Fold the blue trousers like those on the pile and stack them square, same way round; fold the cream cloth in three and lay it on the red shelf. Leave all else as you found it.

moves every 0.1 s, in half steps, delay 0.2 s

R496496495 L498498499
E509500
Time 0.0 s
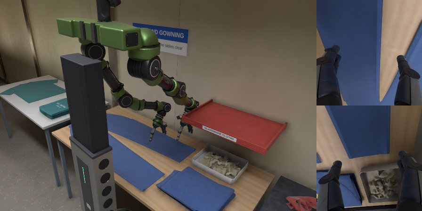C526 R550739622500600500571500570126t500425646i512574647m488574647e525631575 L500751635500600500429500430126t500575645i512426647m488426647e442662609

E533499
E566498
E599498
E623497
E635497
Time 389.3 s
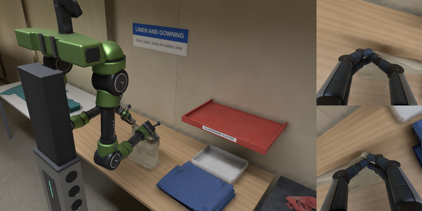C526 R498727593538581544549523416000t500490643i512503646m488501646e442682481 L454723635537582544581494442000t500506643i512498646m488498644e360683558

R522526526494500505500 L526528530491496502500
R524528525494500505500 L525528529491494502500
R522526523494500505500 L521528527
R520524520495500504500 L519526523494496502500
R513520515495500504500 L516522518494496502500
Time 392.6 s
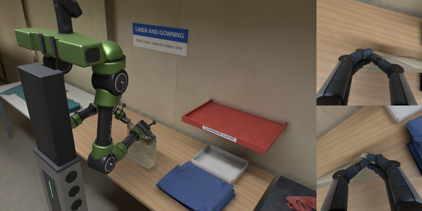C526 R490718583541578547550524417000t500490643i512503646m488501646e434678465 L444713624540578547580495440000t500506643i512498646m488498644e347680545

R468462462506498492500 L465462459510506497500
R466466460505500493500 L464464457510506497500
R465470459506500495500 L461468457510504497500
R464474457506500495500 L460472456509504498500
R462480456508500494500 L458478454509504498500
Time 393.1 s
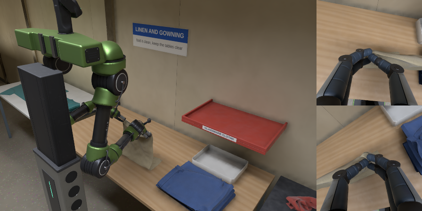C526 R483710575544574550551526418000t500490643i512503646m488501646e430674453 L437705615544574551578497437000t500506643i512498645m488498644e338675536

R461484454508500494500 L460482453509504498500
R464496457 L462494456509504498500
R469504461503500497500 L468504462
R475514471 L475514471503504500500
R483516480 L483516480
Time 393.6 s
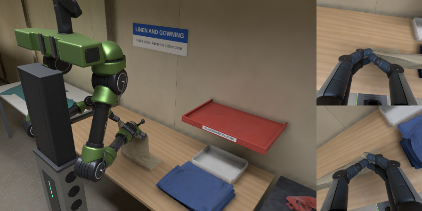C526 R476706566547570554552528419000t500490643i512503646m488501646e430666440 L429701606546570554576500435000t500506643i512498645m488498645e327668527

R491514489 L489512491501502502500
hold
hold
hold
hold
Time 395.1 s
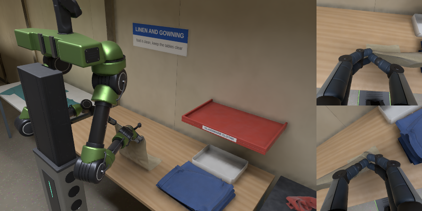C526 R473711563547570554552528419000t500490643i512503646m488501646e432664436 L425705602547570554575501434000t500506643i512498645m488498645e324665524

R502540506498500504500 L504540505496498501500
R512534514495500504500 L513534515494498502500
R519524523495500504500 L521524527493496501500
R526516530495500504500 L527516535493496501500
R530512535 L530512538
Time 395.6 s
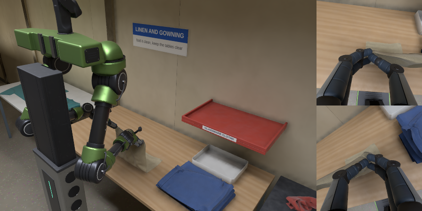C526 R474718564546572553552527419000t500490643i512503646m488501646e431667440 L427712603545572553576500435000t500506643i512498645m488498645e326667526

R530510535497500503500 L532510538496498501500
R529510534497500503500 L531510537496498501500
R529512534497500503500 L531510537496496501500
R529512534495500504500 L530512535493496501500
R529514531 L530514535
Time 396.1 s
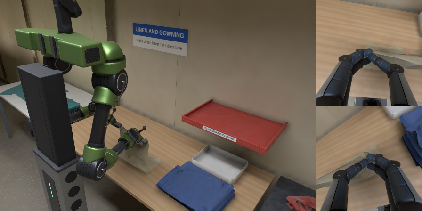C526 R480720571544574551551526418000t500490643i512503646m488501646e430672450 L433715611544574551577498436000t500506643i512498645m488498645e335673533

R529516531495500504500 L530516535494498502500
R527516532495500504500 L530518535494498502500
R527518532495500504500 L530518535494498502500
R526518530495500504500 L529520534494496502500
R527518529 L529520534
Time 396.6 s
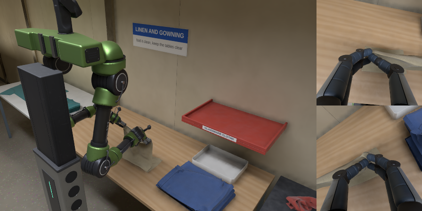C526 R485724578542577549550525417000t500490643i512503646m488501646e432676460 L440719619542577549578496438000t500506643i512498645m488498645e343678540

R526520528495500504500 L529520534496496501500
R525520529 L527520532494498502500
R525520529495500504500 L527522532493498501500
R525522529495500504500 L526524530494498502500
R523522527495500504500 L526524530494496502500
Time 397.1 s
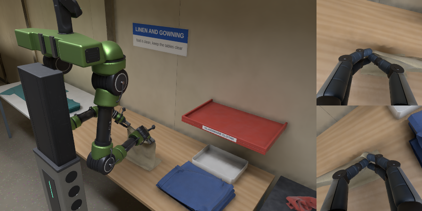C526 R491728585540579547550524417000t500490643i512503646m488501646e436680469 L446723626540579546580495440000t500506643i512498646m488498644e350681548

R523524527495500504500 L526524530494496502500
R522524526495500504500 L525526529493494501500
R522524526495500504500 L525528529493494501500
R521526524495500504500 L522530529493496501500
R522526523495500504500 L521530527494496502500
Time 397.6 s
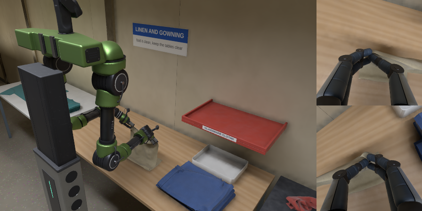C526 R496734590538582544549523416000t500490643i512503646m488501646e440682477 L452729632537582544582493443000t500506643i512498646m488498644e357682555

R520526520494500505500 L518530524494496502500
R517522517 L518526521494496502500
R513518515495500504500 L514522517496496501500
R509514511 L510516512496498501500
R505508506 L505510506497498500500
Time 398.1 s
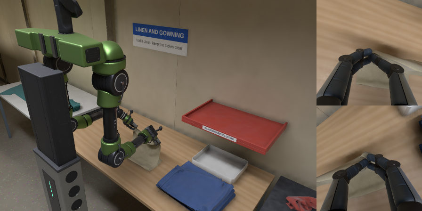C526 R500739595535584541548521415000t500490643i512503646m488501646e444683484 L456735637535584541583492445000t500506643i512498646m488498644e363683561

hold
hold
hold
hold
hold
hold
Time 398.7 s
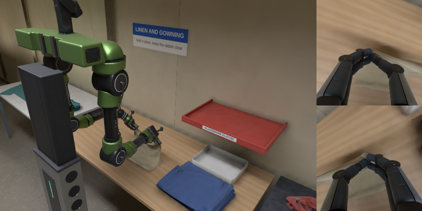C526 R501740596534585540548521415000t500490643i512503646m488501646e445683486 L457737638535585540584492446000t500506643i512498646m488498644e364683562

R503504500 L501504502
R507508505 L505510506499498498500
R511514509 L509516511499496498500
R514520514502502499500 L513522515499494496500
R517526517 L518528519499494496500
R521528519 L521530522499494496500
R522530520500502500500 L522532523497494497500
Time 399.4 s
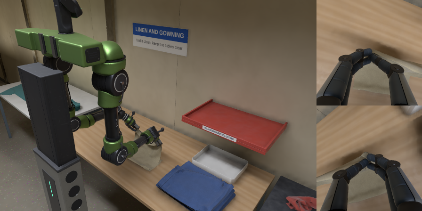C526 R503744598535584541548521415000t500490643i512503646m488501646e447683489 L459741641535585540585490448000t500506643i512498646m488498644e366683565

R522530520503502500500 L522534523499492496500
R522530520 L522534523499492496500
R522530520503502500500 L521534522499492496500
R522530520 L522532523499494496500
R522530520502504499500 L522534523498494494500
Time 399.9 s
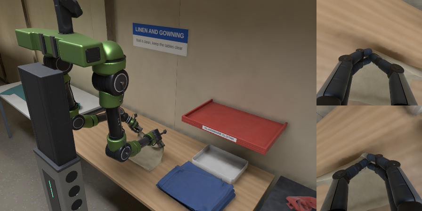C526 R508750603535584541547522414000t500490643i512503646m488501646e451683496 L464748646535584541587487452000t500506643i512498646m488498644e371682570

R522530520 L522534523498492494500
R521532522503504500500 L522534523498492494500
R522532523 L522534523499492496500
R522532520503504500500 L521532524500492494500
R522530520504504499500 L521534524500492494500
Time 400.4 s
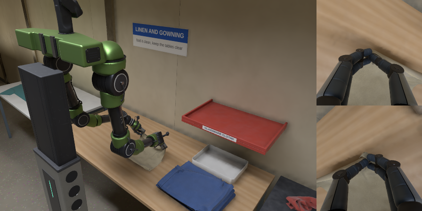C526 R513757608536584541545524414000t500490643i512503646m488501646e456682503 L469756651536584541589483457000t500506643i512498646m488498644e378681577

R521530522 L522534523499492493500
R522530520504502499500 L524534525498492494500
R521530522504504499500 L522534523498492494500
R522530520 L522534523498490494500
R520530520503504500500 L522534523498490491500
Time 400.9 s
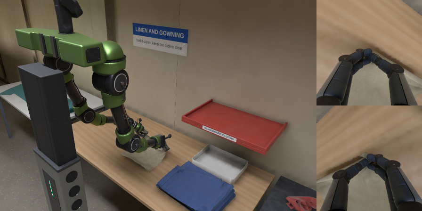C526 R518764613537582543543526413000t500490643i512503646m488501646e462679511 L474763656537582543590479462000t500506643i512498646m488498644e386677585

R518528519504504502500 L521530522498488491500
R516526515506504500500 L517528520498490491500
R515520511 L514524514498492494500
R512514508503504500500 L508514512499492496500e584420586
Le566434565
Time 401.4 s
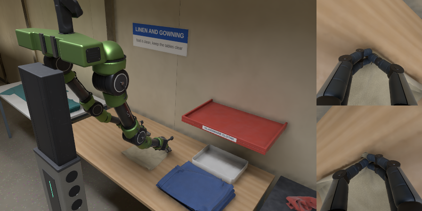C526 R521770617538581545540529413000t500490643i512503646m488501646e469675522 L479770661539581544591473469000t500506643i512498646m488498644e398669597

R503502500500502500500
hold
L495494497
hold
hold
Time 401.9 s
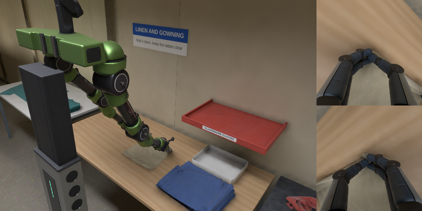C526 R523771618539581544539529413000t500490643i512503646m488501646e471673525 L480771662538581545592473471000t500506643i512498646m488498644e406661605

hold
hold
Rt500520489i500484491m500485491 Lt500482490i500515491m500513493e486516486
Rt500506496i500499497m500500497 Lt500497497i500500497m500498498e478524477
R497494497t500490501i500517500m500518500 L496494498t500514502i500485501m500483502e475526477
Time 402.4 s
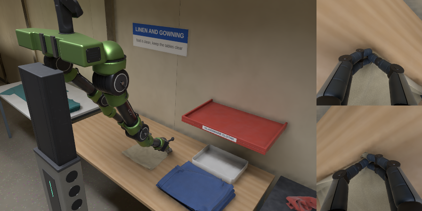C526 R523771618539581544539529413000t500490643i512503646m488501646e471673525 L480771662538581545592473471000t500506643i512498646m488498644e406661605

Rt500483502i500522501m500524501 Lt500521503i500478501m500479502e483520483
R499492498t500482503i500521502m500523502 Lt500522503i500476501m500479502
Rt500490502i500511501m500513501 L497494497t500511502i500486501m500488501
R499494498m500504500 L499494496t500503500i500495500m500495500
R499494498 Lm500499500
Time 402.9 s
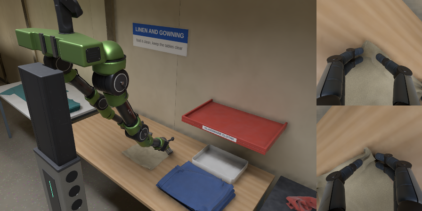C526 R523771618539581544539529413035t500473645i512525647m488525646e471673524 L479771662538581545592473471036t500528645i512474646m488475646e402665602

R497494497t500501500 L499492496
R497494497 L497492497
hold
hold
hold
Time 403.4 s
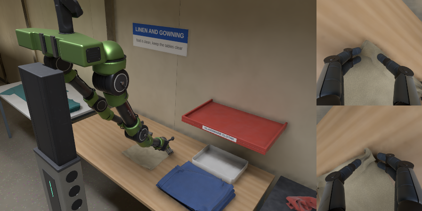C526 R523770618539581544539529413035t500473646i512526647m488526646e470674523 L480770662538581545592473471036t500527645i512474646m488474646e400667599

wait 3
R500494497 L497494497
hold
L497494497
R497496497
hold
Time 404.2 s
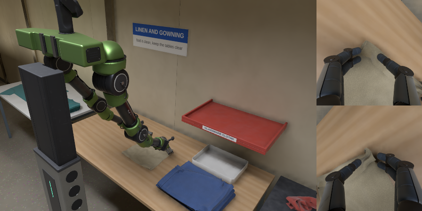C526 R523770618539581544539529413035t500473646i512526647m488526646e470674523 L480770662538581545592473471036t500527645i512474646m488474646e399668599

hold
hold
R497488497t500501500i500499500m500499500 L495488497497500500500t500498500i500501500m500501500
R498478494500500503500 L492476496497498500500t500493498i500505499m500505499
R497464487498502504500 L483462496496498501500t500498500i500502500m500502500
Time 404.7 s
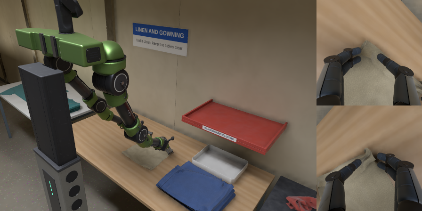C526 R523770618539581544539529413035t500473646i512526647m488526646e470674522 L480770662538581545592473471036t500527645i512474646m488474646e399668598

R495456478497502505500 L477452491494496502500t500493498i500506499m500506499
R493450470495504507500 L466448487491494502500t500503501i500499501m500499501
R489452462494504508500 L456452482490492503500
R485460455492506512500 L446462477487490506500
R481470450490508513500 L441470471484488506500
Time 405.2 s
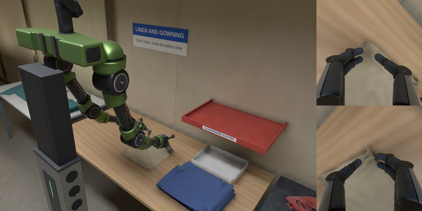C526 R522762614536583542537528412034t500474646i512525647m488525646e463679512 L476762661536583542593472474028t500522644i512478646m488478646e386677586

R479480447489510515500 L439478468484488506500m500499500
R477486449490510513500 L439484462484490506500
R474490448492510512500 L439488460487490506500
R474492448492508512500 L439492460487492506500
R475492453493508511500 L444494461488492505500
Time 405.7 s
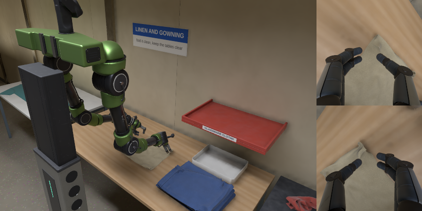C526 R518757604530589534529526408033t500474646i512525647m488525646e457682503 L463757654530589535595474484032t500525645i512476647m488476647e376681576

R478494458495506510500 L450496466490494503500
R481498466495504507500 L460496471493494504500
R485498473497504505500 L468498478494496502500
L480498486
R495498491 L489500493498498501500
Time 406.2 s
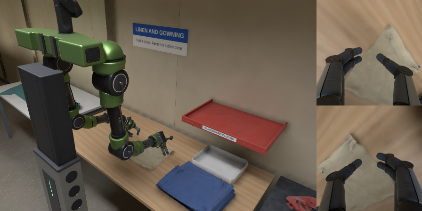C526 R513756595525592529523524406033t500474646i512525647m488525646e452682496 L453756647526592529597476491032t500525645i512476647m488476647e369682568

hold
L499500498
hold
hold
hold
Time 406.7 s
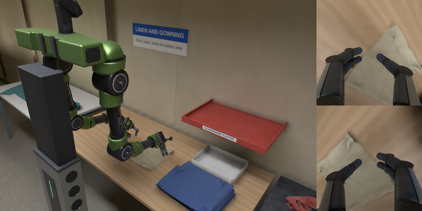C526 R512756594525593528522523405033t500474646i512525647m488525646e452683496 L451756646524593529597477492032t500525645i512476647m488476647e368683567

hold
R499500498 L499500498
hold
L500500500
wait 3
R498502504498502501500t500496500i500504500m500504500 L504500499497498500500t500504500i500496500m500496500
R501504510498506504500 L510504502496494501500t500505500i500495500m500495500
R503506519496510508500 L521506506491490502500
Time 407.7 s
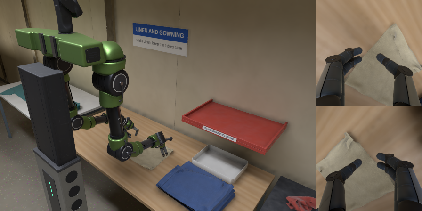C526 R512757594525593528522523405035t500473646i512525647m488526646e452683496 L451757646524593528597477493034t500526645i512475647m488475647e368683568

R505508527493516511500 L526510509488484505500
R506510532493520514500i500501500 L533512511487482506500
R506512535492522515500 L536514511484478506500
R504514533492522515500 L536514511484478506500
R503516531492522515500 L532514510484476506500
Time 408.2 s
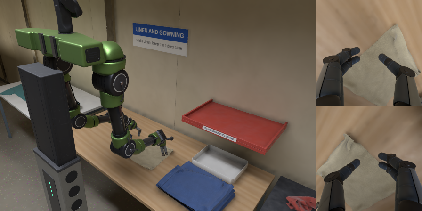C526 R513759599520596522509520403041t500470646i512529647m488529646e456682503 L457759648519596523598480505042t500530645i512471647m488471647e374682574

R503516529492524515500 L528516508484476506500
R504518526492524515500 L526516506484476506500
R501520523490524516500 L524520506482478507500
R501524520490522516500 L521524506484478509500
R501530520489520515500 L520532504484480509500
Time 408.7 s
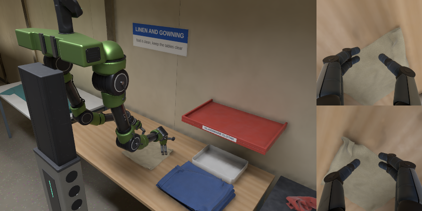C526 R514763605512598513491514401041t500470646i512529647m488529646e462679513 L463763650511598513596486524042t500530645i512471647m488471647e383679581

R500538521488518513500 L521538503485482510500
R500540518486516512500 L517538501485484510500
R499538514488514510500 L514536501488486510500
R499530508491512508500 L507532499491488508500
R497522503494508505500 L504524499494492505500
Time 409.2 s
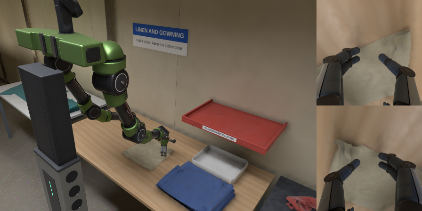C526 R514771609503600503477504403041t500470646i512529647m488529646e469673526 L467771651503600503593496537042t500530645i512471647m488471647e394673590

R497512500497506505500
L499504498498498501500
hold
hold
hold
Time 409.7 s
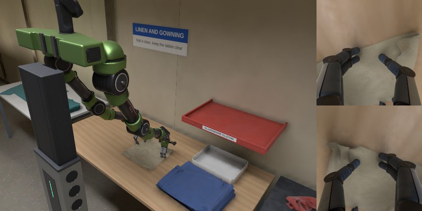C526 R514774610499600500473500404041t500470646i512529647m488529646e472670531 L467775651500600500591500541042t500530645i512471647m488471647e398670594

hold
R499502498
R497504497 L499500498
R497506497 L497502497
R497506497 L497504497
R499506498 L499504498
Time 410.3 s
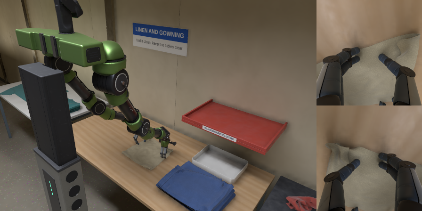C526 R514775610499600500473500404041t500470646i512529647m488529646e473669532 L467775651500600500591500541042t500530645i512471647m488471647e399670595

R499506498 L499504498
Rt500499500 L499504498
L499504498
R499502496t500498500 L500506497
Ri500499500 L500504497
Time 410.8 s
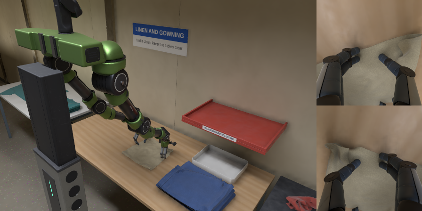C526 R514776610500600500473500404041t500471645i512530646m488529646e474668534 L467776651500600500591500541042t500530645i512471647m488471647e400668596

Rt500498500
R497502497i500499500 L497502497m500501500
Rm500500501
R497504497i500499501
L497500497
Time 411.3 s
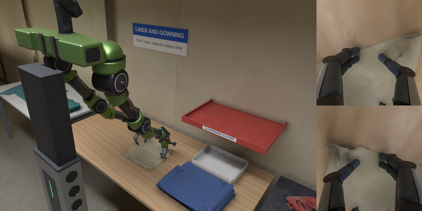C526 R514776610499600500473500404042t500470645i512529646m488529646e474668534 L467776651500600500591500541042t500530645i512471647m488470646e401668597

Lt500501501
hold
Lt500500501m500501501
hold
Ri500498500
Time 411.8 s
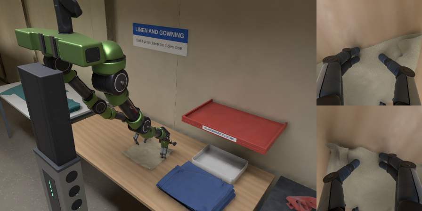C526 R514776610499600500473499404043t500469645i512530647m488529647e474668534 L467776651500600500591500541042t500530646i512471647m488471647e400669596

R496504495t500504500i500494500m500495500 Lt500494500i500505500m500506500
R496502495i500495500
R496502495502500499500t500505500i500495500m500495500 L497504497t500494500i500505500m500506500
Rt500504500i500495500m500495500 L497504497t500494500i500505500m500506500
Rt500504500i500495500m500495500 Lt500494500i500505500m500505500
Rt500504500i500495500m500495500 L496502495t500494500i500505500m500505500
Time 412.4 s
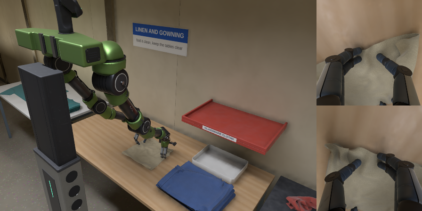C526 R514776610500600500473500404033t500474645i512525646m488525647e473668533 L468776651501600500591499541030t500524646i512477647m488477647e400668596

R497504497t500504500i500495500m500495500 Lt500494500i500505500m500505500
Rt500504500i500495500m500495500 Lt500494500i500505500m500505500
Rt500505500i500496500m500495500 L496504495t500494500i500505500m500505500
Ri500496500m500496500 Lt500493499i500505500m500505500
Rt500505500i500496500m500496500 Lt500493499i500505500m500505500
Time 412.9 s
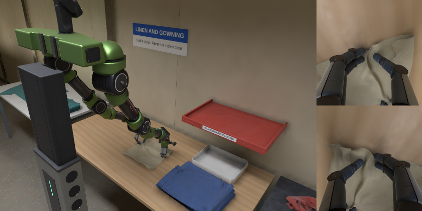C526 R514776610500600500473500404022t500479645i512518646m488518646e473668533 L468776651501600500591499541015t500516646i512484647m488484647e400669596

Rt500505500i500496500m500496500 Lt500499500i500505500m500505500
Rt500505500i500496500m500496500 Li500505500m500505500
Rt500500499i500496500m500496500 Lt500501500i500505500m500505500
Ri500496500m500496500 Li500505500m500505500
Rt500499500i500496500m500496500 Li500506500m500505500
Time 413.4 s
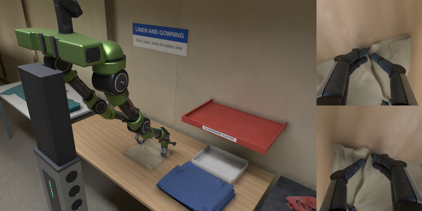C526 R514776610500600501473501404013t500482646i512512646m488513646e473668533 L468776651501600500591499541005t500513646i512491647m488491647e400668596

Ri500496501m500496501 L496502498i500506500m500505500
Rt500499501i500496501m500496501 Li500506500m500505500
Ri500496500m500496500 Li500505499m500506500
Rt500499500i500495500m500495500 Lt500494498i500505497m500504498
Ri500495500m500495500 Lt500482492i500513493m500512494
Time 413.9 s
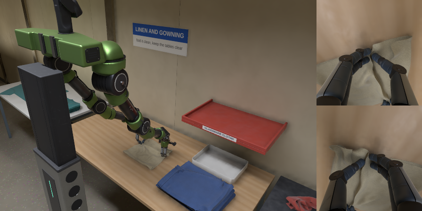C526 R514776610500600500473500404008t500481646i512506646m488507647e473668533 L467776651500600500591500541001t500515646i512497648m488496647e400668596

Ri500496500m500495500 Lt500473486i500519489m500519489
Rt500501500i500501500m500501500 Lt500473484i500519488m500521488
Rt500511496i500494496m500494496 Li500517490m500520489
Rt500521491i500486492m500486492 L497502497t500476486
Rt500526486i500481489m500481489
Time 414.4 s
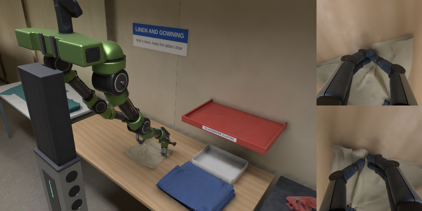C526 R514776610500600501473501404001t500483645i512501645m488502645e473668533 L467776651500600500591500541000t500510644i512503644m488498645e400668596

Rt500523488m500484491
Ri500484491
R499502496
R500504497
hold
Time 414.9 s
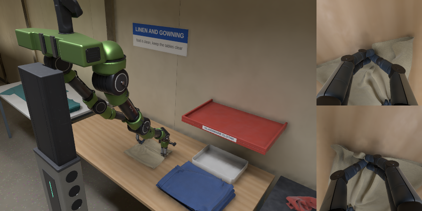C526 R514776610500600500473500404000t500487643i512499644m488499644e473668533 L468776651500600500591500541000t500510644i512503644m488498645e400668596

R499504496 L497504497
hold
hold
R499502496 L497502497
hold
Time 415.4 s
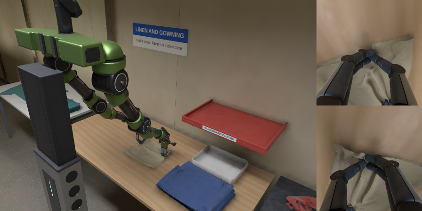C526 R514776610500600501473501404000t500487643i512499644m488499644e474668534 L468776651500600500591500541000t500510644i512503644m488498645e401668597

hold
R499504496
hold
L497504497
hold
R499502496
hold
L496502495
